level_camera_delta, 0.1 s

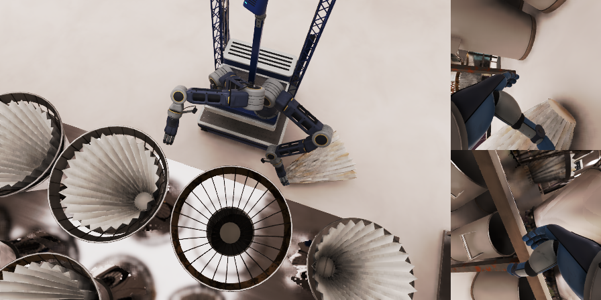R -264 1254 516, -30 94 -13, -13 -17 -98, 53, tips 12 6 104, 18 72 105, 4 72 105, -10 72 102. L 353 1822 483, 38 92 9, -23 0 97, 81, tips 13 31 89, 18 -110 89, 3 -110 91, -11 -111 88. Camera 1985, -1 94 34, 100 1 0

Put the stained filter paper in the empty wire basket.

R500500500500500500501t500500500i500501500m500500500r500500500 L500493500500500500500t500500501i500500500m500500500r500500500
